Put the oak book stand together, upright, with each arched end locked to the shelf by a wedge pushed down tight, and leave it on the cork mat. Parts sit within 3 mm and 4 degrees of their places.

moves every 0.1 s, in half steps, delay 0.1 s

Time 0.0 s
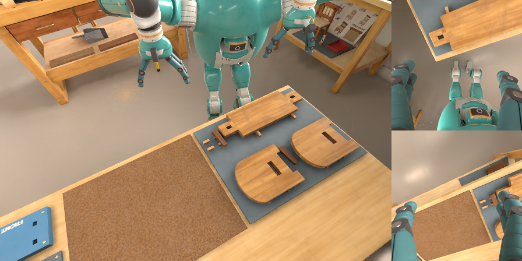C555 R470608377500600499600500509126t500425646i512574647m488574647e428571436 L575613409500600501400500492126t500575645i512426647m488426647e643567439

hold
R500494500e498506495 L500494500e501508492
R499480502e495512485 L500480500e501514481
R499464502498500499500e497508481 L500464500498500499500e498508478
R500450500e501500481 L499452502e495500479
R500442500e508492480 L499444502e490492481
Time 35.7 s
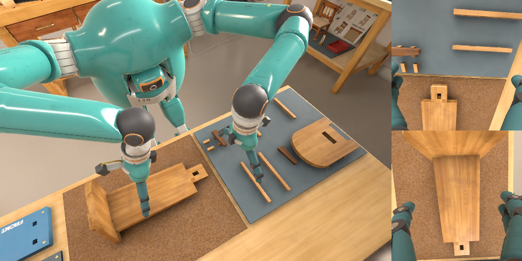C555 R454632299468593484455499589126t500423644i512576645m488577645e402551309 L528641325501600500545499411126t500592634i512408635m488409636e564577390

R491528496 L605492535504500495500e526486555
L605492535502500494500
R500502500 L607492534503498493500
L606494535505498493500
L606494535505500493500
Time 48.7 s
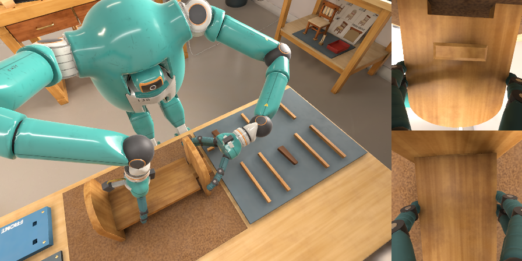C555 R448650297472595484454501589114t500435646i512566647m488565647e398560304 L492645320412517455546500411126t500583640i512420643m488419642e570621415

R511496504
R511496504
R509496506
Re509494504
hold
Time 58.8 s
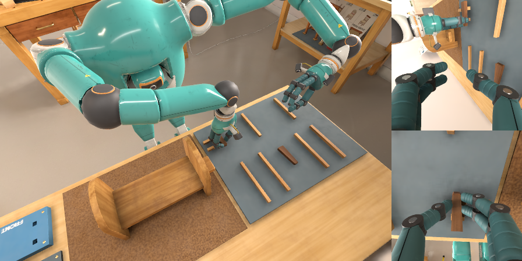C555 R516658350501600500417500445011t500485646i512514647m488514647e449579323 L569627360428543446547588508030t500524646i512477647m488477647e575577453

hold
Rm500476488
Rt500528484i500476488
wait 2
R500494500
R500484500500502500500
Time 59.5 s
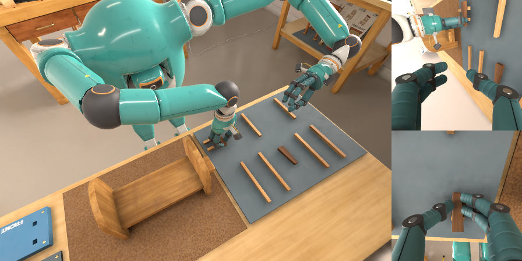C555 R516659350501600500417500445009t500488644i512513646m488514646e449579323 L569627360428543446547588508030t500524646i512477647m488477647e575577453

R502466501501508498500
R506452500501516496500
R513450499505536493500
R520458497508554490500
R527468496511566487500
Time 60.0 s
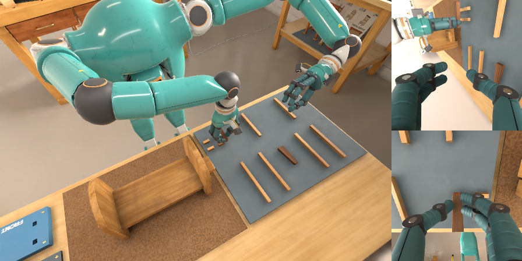C555 R518649351504600501410504457009t500488644i512513646m488514646e448574323 L569627360428543446547588508030t500524646i512477647m488477647e575577453

R530476495511572487500e496480500
R532480495513576488500
R533484498518574488500
R536486497520574488500
R536486495521574489500
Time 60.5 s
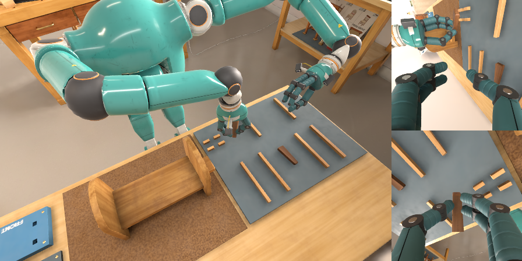C555 R526643350518598506404516523009t500488644i512513646m488514646e446570322 L569627360428543446547588508030t500524646i512477647m488477647e575577453

R537488498523574490500
R536490497525572491500
R536488497529570492500
R536488497531570493500
R537488499533570494500
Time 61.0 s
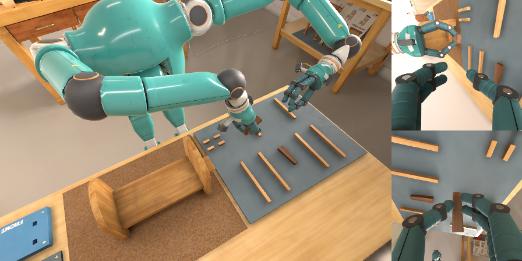C555 R536639349533594511442510581009t500488644i512513646m488514646e446570322 L569627360428543446547588508030t500524646i512477647m488477647e575577453

R537488499535570494500
R536488501536568495500t500527485m500475487
R535488505536566495500
R532486512536558495500
R531482521532550495500
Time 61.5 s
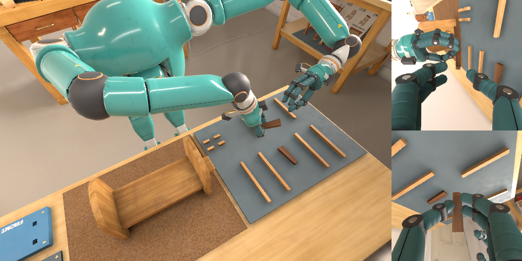C555 R547636349546587516502481598009t500487644i512513646m488514646e448571324 L569627360428543446547588508030t500524646i512477647m488477647e575577453

R523486524520532497500
R515490521509516499500
R508494512504506500500
hold
hold
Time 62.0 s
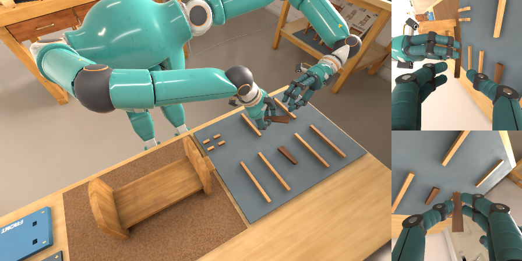C555 R552632354553583517527465590009t500487644i512513646m488514646e450569326 L569627360428543446547588508030t500524646i512477647m488477647e575577453

hold
L495504496496492499500
L491506490493484497500
L488508482486476497500
L485512477484472496500
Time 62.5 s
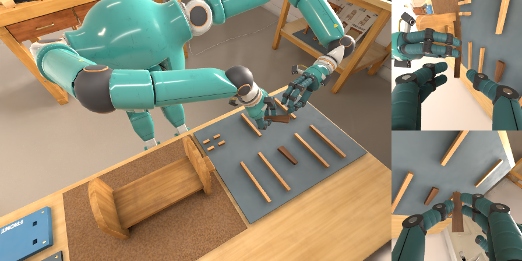C555 R552632354553583517527464590009t500487644i512513646m488514646e450569326 L568627358433542438547588508030t500524646i512477647m488477647e574575455

L485512477486474497500
L488510480490480498500
L490510483
L491508484498496499500
L493506484
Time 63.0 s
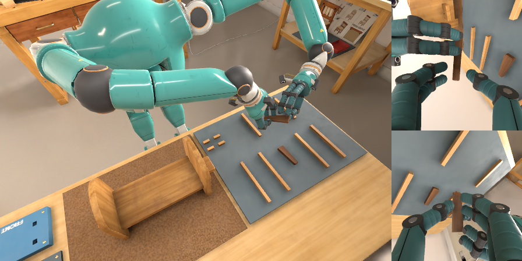C555 R552632354553583517527464590009t500487644i512513646m488514646e450569326 L564630352446537424547588509030t500524646i512477647m488477647e573571458

L495504490
hold
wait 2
Lt500494500i500505500m500505500
hold
Lt500494500i500505500m500505500
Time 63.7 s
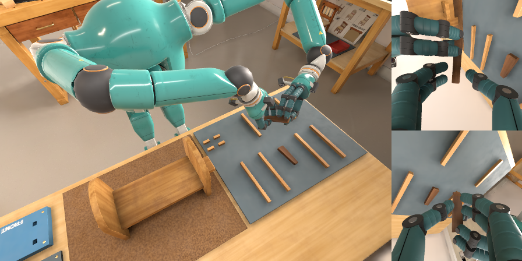C555 R552632354553583517527464590009t500487644i512513646m488514646e450569326 L564631351446536424547588509025t500521646i512479647m488479647e573573457

Lt500494500i500505500m500505500
Lt500495500i500505500m500505500
Lt500494500i500505500m500505500
Lt500494500i500505500m500505500
Lt500497500i500505500m500505500
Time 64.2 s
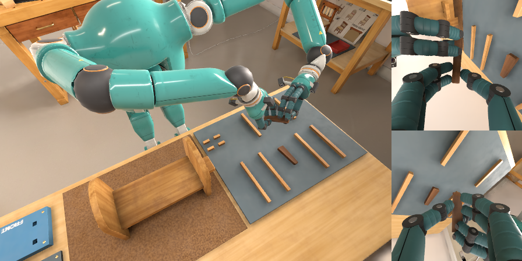C555 R552632354553583517527464590009t500487644i512513646m488513646e450569326 L564631351446537424547588509010t500513646i512486647m488486647e573573457

Lt500494497i500505498m500504498
Lt500483491i500513494m500513494
R500500500 Lt500472483i500521489m500520489
Lt500470482i500524488m500523489
Rt500526486i500475487 Lt500471482
hold
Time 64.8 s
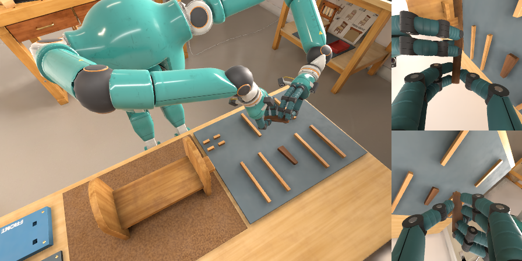C555 R552632354553583517526464590009t500487644i512513646m488514646e450569326 L564631351446537424547588509006t500511645i512488646m488488646e573573457

hold
Rt500514494i500487495m500487495
Rt500501500i500500501m500499500 L500500500
Rt500499500i500502500m500501500
Rt500498500i500503500m500502500
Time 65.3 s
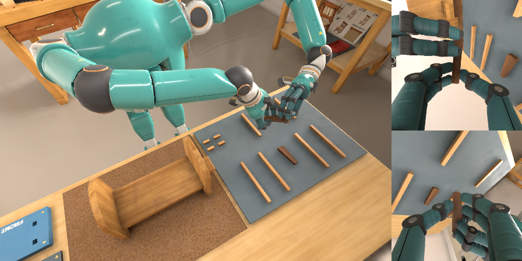C555 R552632354553583517527464590011t500486645i512514647m488515647e450569326 L564631351446537424547588509005t500511645i512488646m488488646e573573457

Rt500497499i500503499m500503499
Rt500492500i500508500m500507500
Rt500492500i500507500m500507500
Rm500505500
hold
hold
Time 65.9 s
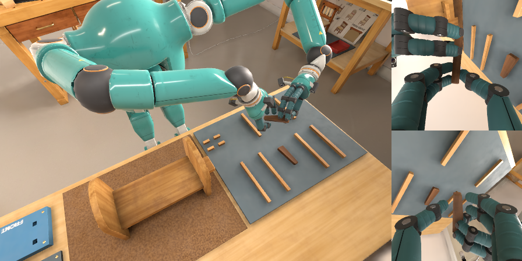C555 R552632354553583517527464590029t500477645i512523647m488523646e450569326 L564631351446536424547588509005t500510645i512488646m488488646e573573457

R498498499
R496492499
R489482496
R480468492
R468456488 L498500499
R456448485 L494500498499502497500
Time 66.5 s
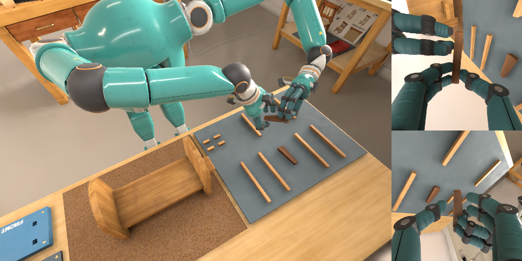C555 R550628353553583517527464590029t500476645i512523647m488523646e447566325 L564631351446536424547588509005t500510645i512488646m488488646e573573457

R440448477e443452471 L478500489492510493500
R421454467 L457498479483522483500
R407462459 L434498470473532475500
R399468456 L418500463465540469500
R399472456 L408500460459544469500e518548455
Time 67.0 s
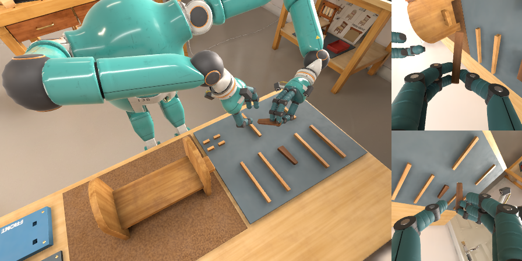C555 R532616346553583517527465590029t500476645i512523647m488523646e429555316 L555631347439534428557582491005t500510645i512488646m488488646e575577454

R399474456 L407498457456544470500
R397474455 L407498457455542472500
R397476455 L407500457453540473500
R401474457 L409498458449538476500
R403476457 L409500458449538478500
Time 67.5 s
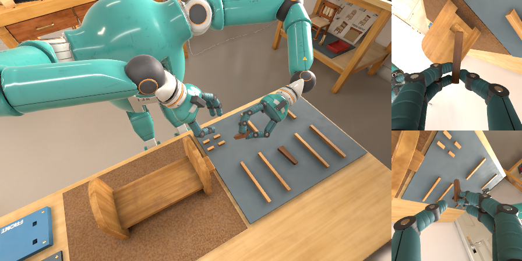C555 R504608334553583517527465590029t500476645i512523647m488523646e400551308 L529630336422526444561549438005t500510645i512488646m488488646e578592441

R419480466 L409504458450536480500
R443486475 L413512459453532484500t500472483i500524487m500523488
R469492486 L430516466464524488500
R490496494 L456516476479514494500
L477510487490506498500
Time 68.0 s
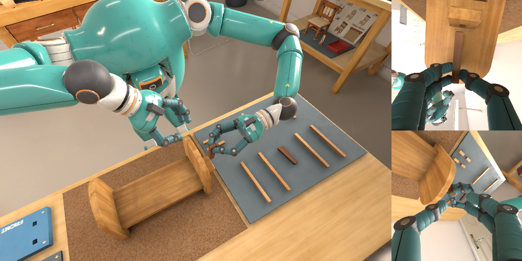C555 R485603327553583517526465590029t500476645i512523647m488523646e380553308 L505632326410518460541506409005t500511645i512488646m488488646e575609421

L491506496
hold
hold
hold
L497502497
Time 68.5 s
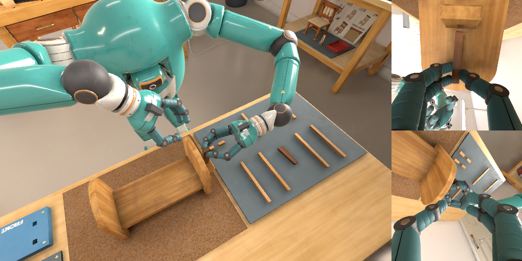C555 R485603327553583517527465590029t500476645i512523647m488523646e379553308 L502633324409517462539501408005t500511645i512488646m488488646e573611419

L491504494501500503500
L485506490
L483510489501500503500
L488512493501500503500e498506488
L495516496
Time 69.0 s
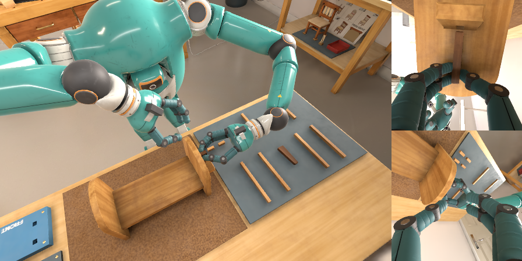C555 R485603326553583517526465590029t500476645i512523647m488523646e379553308 L499635322409516462539503408005t500511645i512488646m488488646e572613416

L501512498
L500508500
L500506500
hold
hold
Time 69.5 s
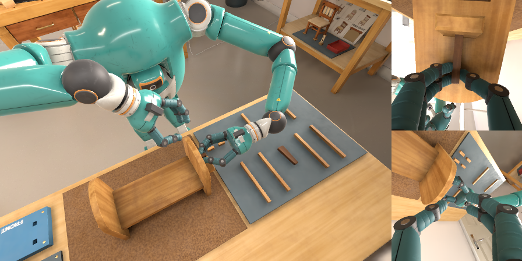C555 R485603327553583517526465590029t500476645i512523647m488523646e379553308 L498638322409516462539503408005t500511645i512488646m488488646e572615415

hold
L500508500501500498500
L500518500
L498524499
L498526499501500498500
L498524499
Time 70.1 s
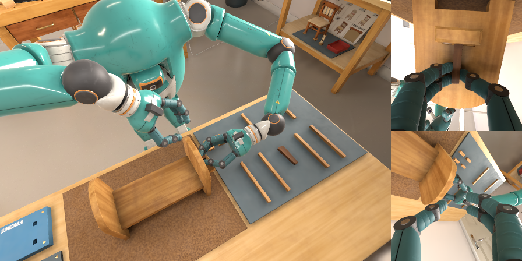C555 R485603327553583517527465590029t500476645i512523647m488523646e379553308 L498642322409517462539503408005t500511645i512488646m488488646e571616415

L500520500
L500514500
L498508499501500498500
L500504500
L500502500
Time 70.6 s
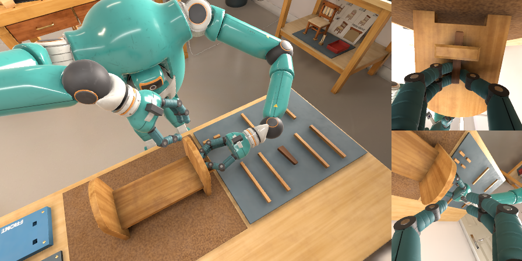C555 R485603327553583517527465590029t500476645i512523647m488523646e380553308 L498646322409518462539503408005t500511645i512488646m488488646e571618415

hold
Lt500473484
hold
hold
L500504500
L500508500
L500508500
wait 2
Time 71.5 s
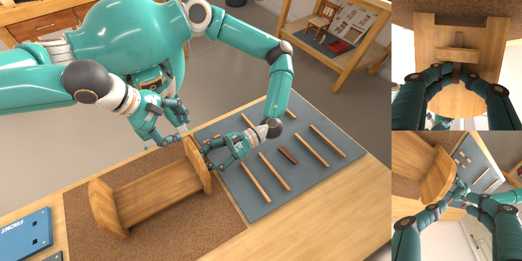C555 R485603327553583517526465590029t500476645i512523647m488523646e379553308 L498646322409518462539503408005t500511645i512488646m488488646e570618415

hold
hold
L500504500
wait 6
L500502500
L500500500
L500496500
L500494500
hold
hold
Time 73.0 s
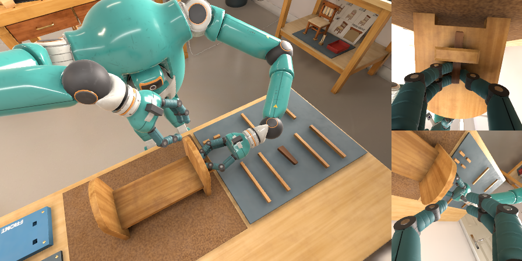C555 R485603326553583517527465590029t500476645i512523647m488523646e380553308 L498646322409518462539503408005t500511645i512488646m488488646e570618415

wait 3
L500502500
L500506500
L500508500
L500506500
hold
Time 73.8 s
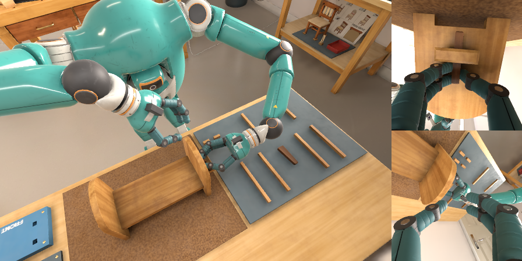C555 R485603327553583517527465590029t500476645i512523647m488523646e379553308 L498647322409518462539503408005t500511645i512488646m488488646e570618415

L500504500
hold
hold
hold
L500506500
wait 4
R500500500
hold
hold
R497498497495492496500 L500504500t500479490i500519491m500518492
R494496493488480491500 Lt500493497i500507498m500506498
R490494487478466485500e477512499 L500502500t500501500i500499500m500499500
R486492486470452478500e468518500 L500500500t500502500i500498500m500498500
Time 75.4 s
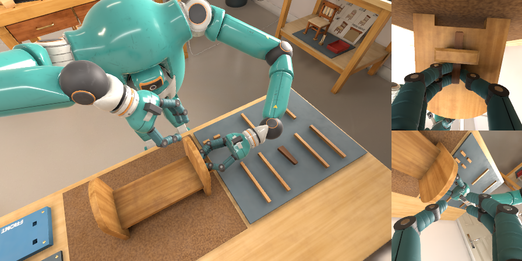C555 R484603326554582517519468593029t500476645i512523647m488523646e378554308 L498647322409518462539503408006t500511645i512488646m488488646e570619415

R483492483465444473500 L502496501t500503500i500497500m500497500
R481492482462442472500 L507490503t500503500i500496500m500496500
R482490480458442471500 L520476508t500511500i500491500m500491500
R482490480456444470500 L535466514498502495500t500510500m500493500
R481490482456446470500 L554458517492504482500t500507500m500495500
